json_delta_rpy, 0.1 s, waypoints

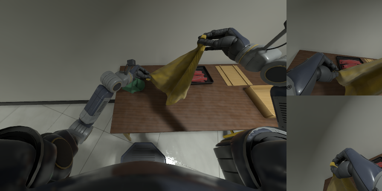R 479 -225 479, 45 84 -30, 89 -42 16, 0, tips 15 44 122, 21 55 125, 4 54 125, -13 50 122, -27 52 109. L 496 -31 271, 12 -81 -58, -99 -15 0, 0, tips 14 -40 125, 22 -51 126, 3 -48 126, -13 -47 122, -28 -49 109. Base. Head 0 57. Camera 103 -1 674, 54 0 -84, 0 -100 0

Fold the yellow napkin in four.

{"right": {"position": {"x": 0.2, "y": -14.9, "z": -8.6}, "rotation": {"roll": 0.1, "pitch": 1.1, "yaw": 2.9}, "thumb": {"thumb_x": 1.6, "thumb_y": 6.9, "thumb_z": -2.2}, "index": {"index_x": -0.2, "index_y": -6.0, "index_z": -2.6}, "middle": {"middle_x": 0.3, "middle_y": -0.7, "middle_z": -1.2}, "ring": {"ring_x": 0.0, "ring_y": 0.2, "ring_z": -0.1}, "little": {"little_x": -0.1, "little_y": 0.9, "little_z": 0.0}}, "left": {"position": {"x": -1.9, "y": 5.0, "z": 12.5}, "rotation": {"roll": 4.2, "pitch": 0.5, "yaw": -0.9}, "thumb": {"thumb_x": 2.5, "thumb_y": -16.2, "thumb_z": -5.9}, "index": {"index_x": -1.4, "index_y": 9.0, "index_z": -3.3}, "middle": {"middle_x": 0.8, "middle_y": 4.8, "middle_z": -2.4}, "ring": {"ring_x": 0.0, "ring_y": -0.9, "ring_z": 0.0}, "little": {"little_x": 0.0, "little_y": -0.7, "little_z": 0.4}}, "base": {"forward": -0.1, "left": -0.3, "turn_left": 0.0}, "head": {"pan": 0.7, "tilt": -0.5}}
